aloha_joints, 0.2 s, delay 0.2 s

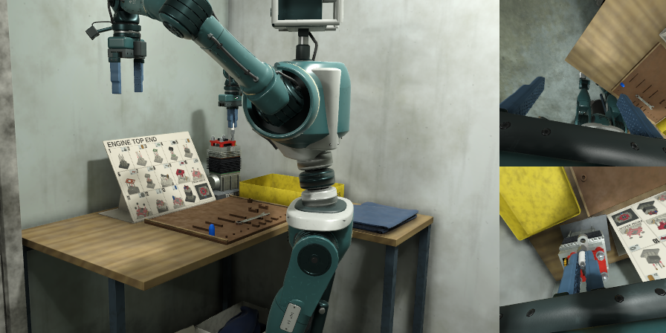R joints 68 84 -54 78 -96 104 -154, 382 -595 1117, -1 -1 -100, 55 84 -1, 10. L joints 141 43 -118 94 126 -97 44, 430 231 1283, 0 0 -100, 0 -100 0, 110. Torso joints 484. Base. Camera -165 1453 1330, 22 -96 -18, -97 -23 2
[2.468, 0.746, -2.066, 1.645, 2.202, -1.698, 0.777, 1.00, 1.194, 1.473, -0.934, 1.365, -1.669, 1.823, -2.696, 0.09, 0.484, 0.000, 0.000, 0.000]

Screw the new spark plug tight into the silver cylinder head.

[2.468, 0.746, -2.066, 1.644, 2.202, -1.698, 0.777, 1.00, 1.186, 1.476, -0.939, 1.366, -1.668, 1.810, -2.695, 0.00, 0.484, 0.000, 0.000, 0.000]
